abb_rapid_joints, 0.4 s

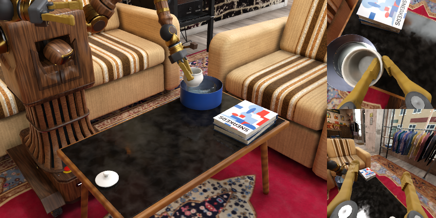R joints 146 48 61 126 28 17 109, 455 -38 948, 64 76 -7, 75 -65 -14, 100. L joints 153 36 -14 120 49 16 128, 454 442 587, 51 14 -85, 54 -82 19, 4. Torso joints 18. Camera 1381 -459 1189, -67 54 -51, 64 77 -2
T_ROB_R: MoveAbsJ [146.4,47.8,60.7,125.9,27.7,16.6,109.1], vmax, fine, tool0;
T_ROB_R: g_MoveTo 100.0;
T_ROB_L: MoveAbsJ [153.3,35.6,-13.8,120.4,48.9,15.5,128.0], vmax, fine, tool0;
T_ROB_L: g_MoveTo 4.1;
Set_torso [18.4];

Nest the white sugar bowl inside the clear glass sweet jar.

T_ROB_L: MoveAbsJ [153.5,34.7,-21.0,114.8,52.2,9.0,125.2], vmax, fine, tool0;
T_ROB_L: g_MoveTo 0.0;
